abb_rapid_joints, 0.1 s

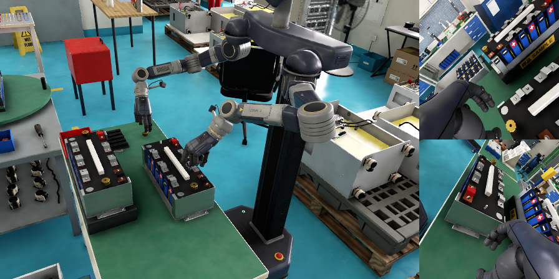R joints 68 60 -84 74 95 -76 -77, 471 -300 132, 0 1 -100, 24 97 0, 40, tips 15 19 125, 24 74 125, 7 74 125, -10 40 66, -22 39 60. L joints 55 94 -109 122 43 -59 80, 447 167 230, 3 0 -100, -100 9 -3, 35, tips 15 -22 124, 24 -72 125, 6 -72 125, -10 -41 65, -22 -39 59. Torso joints 677. Base. Camera 869 1010 962, -41 -73 -55, -89 46 6
T_ROB_R: MoveAbsJ [67.8,59.8,-83.7,73.6,95.5,-76.4,-76.5], vmax, fine, tool0;
T_ROB_R: g_MoveTo 39.9;
T_ROB_R: Set_thumb [14.8,19.4,124.7];
T_ROB_R: Set_index [23.5,74.4,125.2];
T_ROB_R: Set_middle [6.5,74.4,125.4];
T_ROB_R: Set_ring [-9.9,39.9,66.0];
T_ROB_R: Set_little [-21.7,38.8,59.9];
T_ROB_L: MoveAbsJ [54.9,94.0,-108.7,122.1,42.9,-59.1,79.6], vmax, fine, tool0;
T_ROB_L: g_MoveTo 35.0;
T_ROB_L: Set_thumb [14.6,-22.0,124.0];
T_ROB_L: Set_index [23.9,-71.9,125.1];
T_ROB_L: Set_middle [5.8,-72.2,125.4];
T_ROB_L: Set_ring [-9.6,-40.7,65.5];
T_ROB_L: Set_little [-21.7,-39.3,59.2];
Set_torso [677.1];
Set_base [0.0,0.0,0.0];

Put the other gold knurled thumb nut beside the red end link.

T_ROB_R: MoveAbsJ [71.7,58.0,-82.9,68.2,94.9,-77.5,-82.5], vmax, fine, tool0;
T_ROB_R: Set_thumb [14.9,19.3,124.7];
T_ROB_R: Set_middle [6.5,73.9,125.4];
T_ROB_R: Set_ring [-10.0,40.0,65.7];
T_ROB_R: Set_little [-21.5,38.7,60.0];
T_ROB_L: g_MoveTo 35.3;
T_ROB_L: Set_thumb [14.8,-21.9,124.0];
T_ROB_L: Set_index [23.9,-72.1,125.2];
T_ROB_L: Set_middle [5.8,-72.3,125.4];
T_ROB_L: Set_ring [-9.6,-40.7,65.6];
T_ROB_L: Set_little [-21.4,-39.5,59.2];
Set_base [0.0,0.1,0.0];
